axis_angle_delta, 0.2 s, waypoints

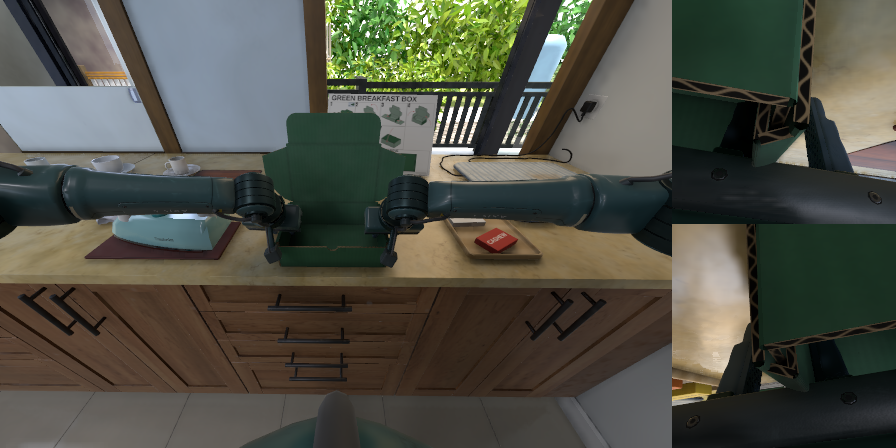R 548 -117 927, 61 -3 -79, 3 100 -2, 32. L 559 131 928, 61 0 -79, 3 100 3, 33. Base. Head 0 36. Camera 114 0 1267, 81 0 -59, 0 -100 0

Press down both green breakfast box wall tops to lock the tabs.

right position: -0.1 -0.4 -1.7; rotation: -0.66 -0.75 -0.08 2.4; gripper: 3.2
left position: -0.3 0.6 -1.7; rotation: 0.69 -0.72 -0.03 2.5; gripper: 3.2
base: 0.0 0.0 0.0
